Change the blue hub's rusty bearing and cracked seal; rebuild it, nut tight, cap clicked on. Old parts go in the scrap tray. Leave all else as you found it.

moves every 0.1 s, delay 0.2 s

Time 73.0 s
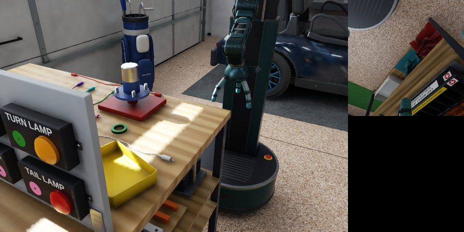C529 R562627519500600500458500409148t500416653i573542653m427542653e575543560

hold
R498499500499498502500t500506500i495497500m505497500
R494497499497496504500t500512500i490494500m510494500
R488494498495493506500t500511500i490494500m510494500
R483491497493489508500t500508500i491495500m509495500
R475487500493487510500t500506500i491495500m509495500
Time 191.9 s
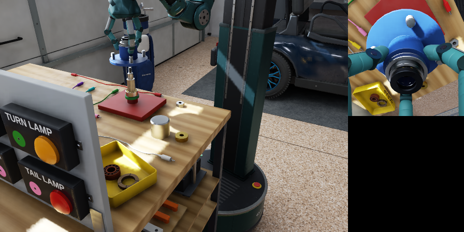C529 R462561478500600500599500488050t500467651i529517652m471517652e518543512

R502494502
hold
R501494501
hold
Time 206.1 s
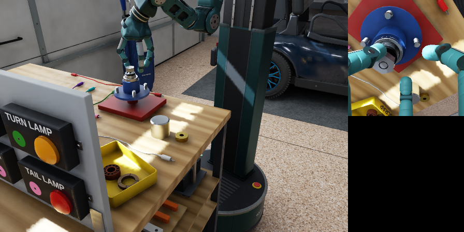C529 R469578481499600500598501479052t500463653i528516652m471517652e528549520

R494500470t500505499
R480500479499499500500
R474501495t500496501
R478501513t500493502
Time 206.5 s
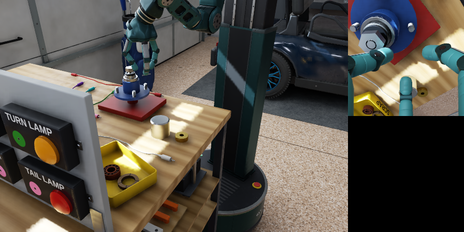C529 R473578473499600500598501478046t500473651i528516652m471517652e529548516

R488501525t500491503
R504501529t500491503
R519500522
R525500504
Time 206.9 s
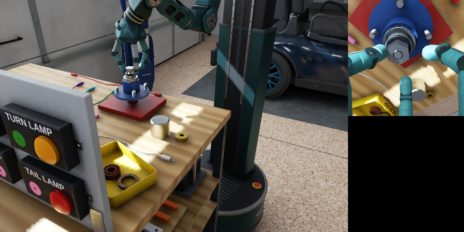C529 R466579477500600500598500479052t500464653i528516652m471517652e525547516

R522501487t500503499
R509501477t500504498
R495501471t500505498
R481500478
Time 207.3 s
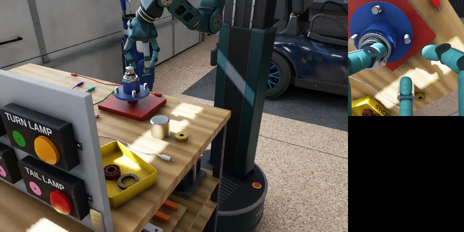C529 R475579479500600501597500478051t500464653i529516652m471517652e531549520

R473501493t500496502
R476501510t500493502
R485501524t500490503
R502501528t500491503
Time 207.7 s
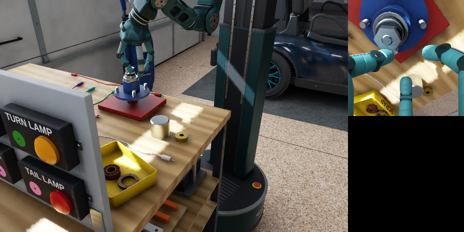C529 R470579471500600500598500479045t500474650i528516652m471517652e526547515

R516500524
R523500507t500502500
R523500490t500503499
R512501478t500505498
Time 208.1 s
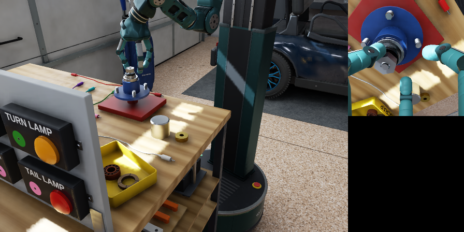C529 R468579481500600499598500479053t500462654i529516652m471517652e528549520

R497501472t500506498
R482500476t500501500
R474501490
R476501507t500494502
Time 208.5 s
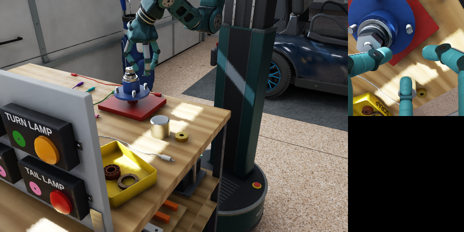C529 R475579475500600500598500478047t500471651i529516652m471517652e530548518

R483501522t500491503
R498501528t500490503
R514501527t500495501
R523500511t500501500
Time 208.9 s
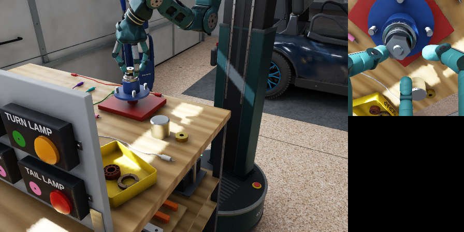C529 R466579476500600500598500479051t500464653i529516652m471517652e525547516

R524500493t500504499
R513501480t500504499
R500501472t500506499
R484500474
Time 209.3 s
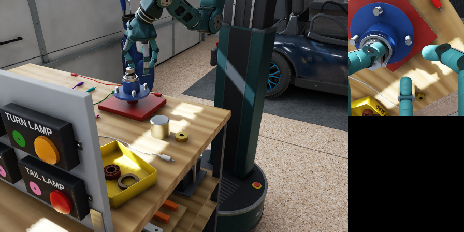C529 R473579480500600500598500478053t500461654i529516652m471517652e531549521

R474501487
R474502505t500494501
R480501521t500492502
R488500528t500492502
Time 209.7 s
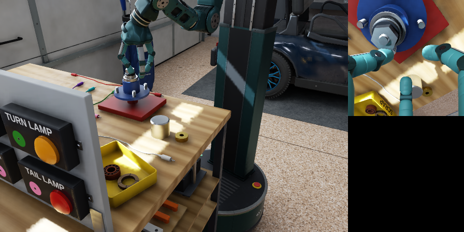C529 R469579471500600500598500479046t500473651i528516652m471517652e527547515

R494500527
R494499511
R491500493t500502499
R491500488
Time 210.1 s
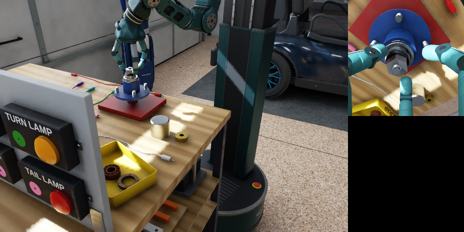C529 R464580481500600499598500479051t500464653i529516652m471517652e526548519

Rt500502499
Rt500501500
hold
hold
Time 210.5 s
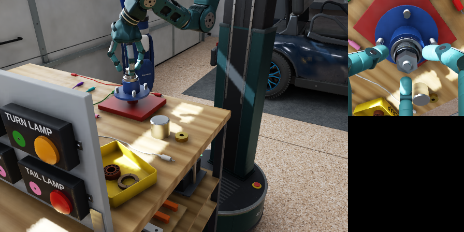C529 R462580478500600500598500479050t500466652i529516652m471517652e524546517

hold
R500501499500497500500t500504500i497498500m503498500
R500501499500492500500t500505500i496498500
R500501500500487500500m503498500
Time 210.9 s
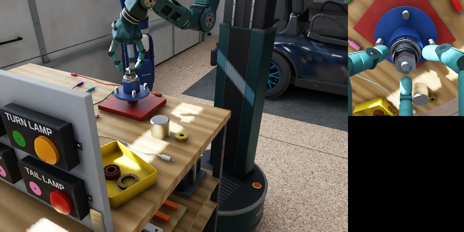C529 R462579478500600500598500479050t500467652i528516652m471516652e524547517

R500500500500484500500t500509497i489494496m510494496
R500500501500481500500t500501500i499500500m501500500
R500501500500479500500t500507498i492495497m508496497
R500502499500480500500t500497501i504502502m497502502
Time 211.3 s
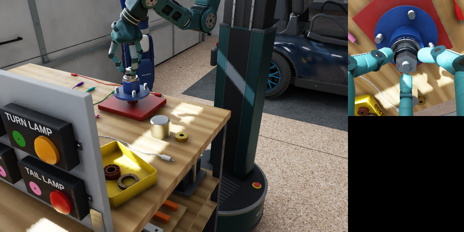C529 R462580478500600500600500495037t500473652i523513651m477514651e525547518

R500501499500483500500
R500500500500488500500
R501500501500492500500t500501501i499499501m500500501
Rt500508500i493496500m506496500
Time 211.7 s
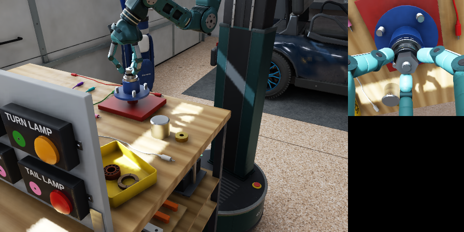C529 R462580478500600500597500524035t500474652i522513652m478513651e526548521

R500499500t500503500i496498499m504498499
Rt500514494i481489490m519489491
Rt500503500i497498500m502499500
Rt500501500i498499500m501499500
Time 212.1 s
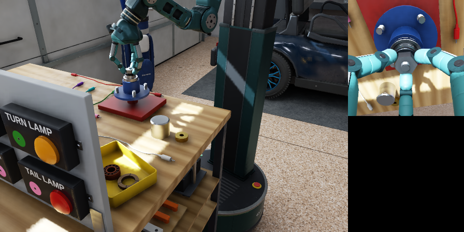C529 R462580478500600500595500531027t500478652i518511652m481511651e526548522

Rt500515493i480489488m519489489
Rt500528482i466480472m534481473
R500500500500501500500t500533478i461478465m538478466
R500499500500502500500
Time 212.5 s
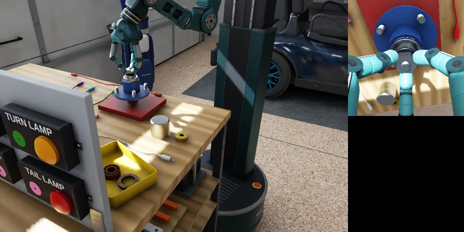C529 R462580478500600500595500530022t500480651i517510651m483510651e526548522

R500499500500503500500t500531480m537479468
R500499500500505500500
R500499500500508500500
R500499500500512500500
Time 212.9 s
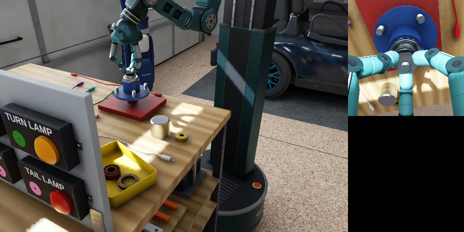C529 R462580478500600500596500527020t500481650i516509650m484509650e526548522

R500499500500517500500
R500499500500521500500
R500499500500526500500
R500499500500529500500
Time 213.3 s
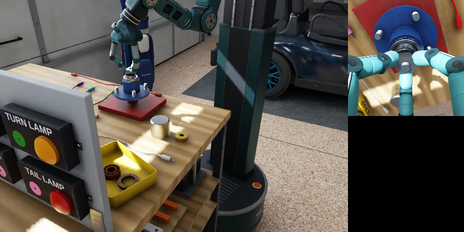C529 R462580478500600500599500511020t500481650i516509650m484509650e526548520

R500499500500530500500
R500499500500530500500
R500499500500529500500
R500499500500528500500
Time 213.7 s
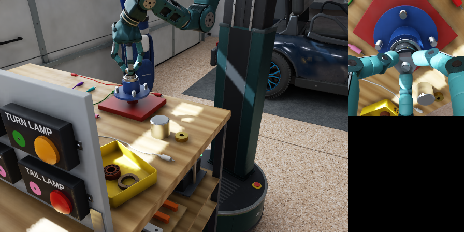C529 R462580478500600500596500471020t500481650i516509650m484509650e523546516

R500499500501524500500
R500499500501519500500
R500499500500514500500
R500499500500509500500
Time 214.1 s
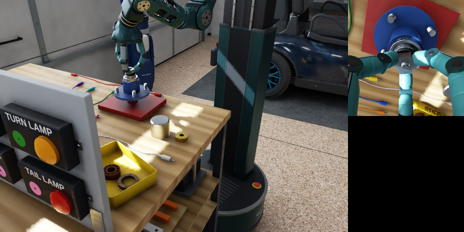C529 R462580478500600500577500436020t500481650i516509650m484509650e520544511

R500499500500504500500
hold
hold
R500498500t500517492i478488487m521488487
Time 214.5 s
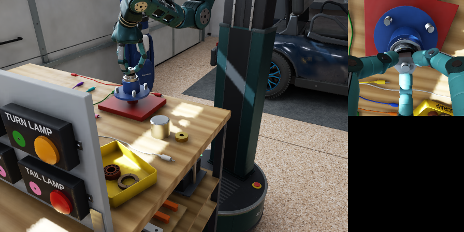C529 R462580478500600500566500425020t500481650i516509650m484509650e518542510

Rt500501500i499500500m501500500
Rt500499500i501500500m499500500
R500500500t500499499i501500499
Rt500499499i501500499m499500499
Rt500498499i501501499m499501499
Rt500494501i506503501m494503501
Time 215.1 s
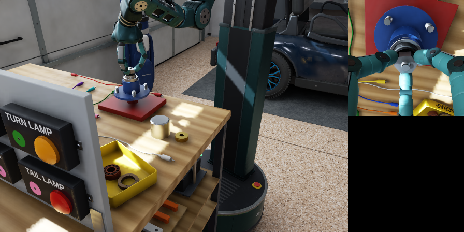C529 R462580478500600500567500425025t500479651i518510651m482510651e518542510

Rt500493501i506504501m494504501
Rt500496501i504502501m496502501
R500500501500496500500t500499501i502501501m498501501
R500500500500491500500t500500501
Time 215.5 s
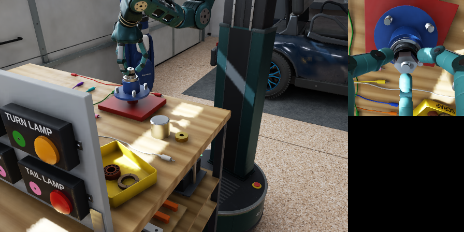C529 R462580478500600500567500425038t500472651i523513652m477513651e518542510

R500500500500485500500
R501500500500480500500
R501500501500475500500
R500500500500471500500
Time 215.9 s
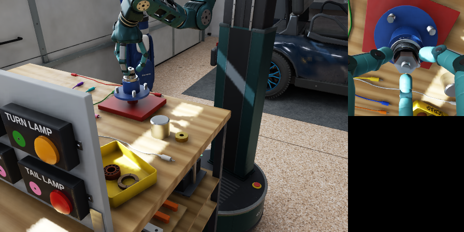C529 R462580478500600500578500437040t500472652i524514652m476514652e519543511

R500501500500469500500
R500500500499468500500
R500500501499469500500
R500500500500471500500
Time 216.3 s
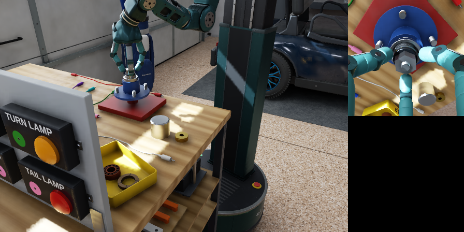C529 R462580478500600500597500475040t500472652i524514652m476514652e523546515

R500500500500475500500
R500501500500479500500
R499500500500485500500
R500500500500490500500t500503500i498499500m502499500
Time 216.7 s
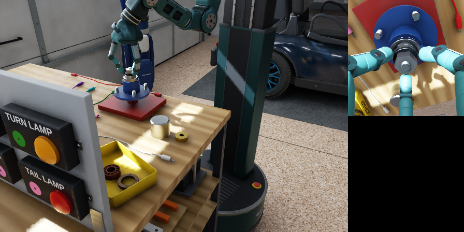C529 R462580478500600500599500515040t500472652i524514652m476514652e526548520

Rt500508500i493496500m507496500
R500499500t500504500i497498500m502499500
R500499500500500500500t500510496i487493494m512493495
Rt500502500i498499500m501499500
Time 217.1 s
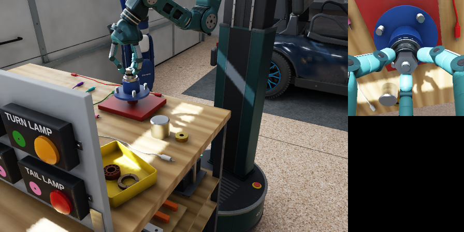C529 R462580478500600500596500527031t500477653i521512653m479512652e526548521

Rt500498501i502501501m502499501
Rt500511495i486492493m512493494
Rt500525486i470483479m529483479
R500500500500501500500t500527483i468481475m531482475
R500499500500503500500t500523487i472484480m527484480
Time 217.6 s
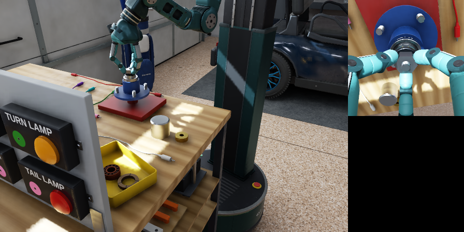C529 R462580478500600500596500527022t500480651i517510651m484509651e526548521

R500499500500504500500
R500499500499505500500
R500499500499508500500
R500499500500511500500
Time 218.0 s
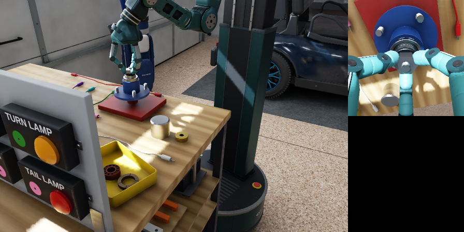C529 R462580478500600500597500523021t500481651i516509650m484509650e526548521

R500499500501515500500
R500499500500516500500
R500499500500514500500
R500499500500510500500
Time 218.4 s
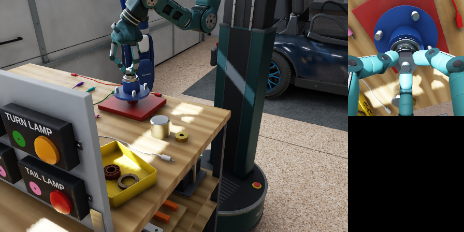C529 R462580478500600500600500506021t500481651i516509650m484509650e525548520

hold
hold
hold
R500498500t500512495i485491492m515492492
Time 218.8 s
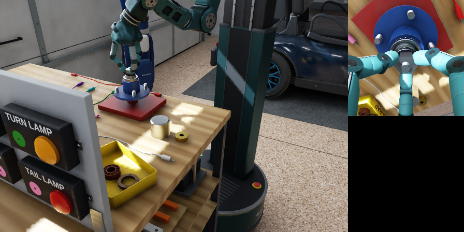C529 R462580478500600500600500494021t500481651i516509650m484509650e525547518

Rt500501500i499500500m501500500
Rt500499500i501500500m499500500
Rt500499499i501501499m499501499
R500500501t500499499i501501499m499501499
Rt500498500i501501500m498501500
Rt500494501i505503501m494503501
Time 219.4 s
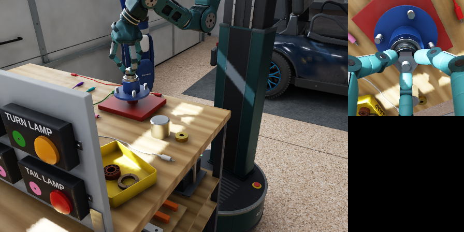C529 R462580478500600500600500494026t500479651i519511651m482510651e525547518

Rt500494501i505503501m494504501
Rt500495501i505503501m495503501
hold
Ri501500501m500500501
R500501499500499500500
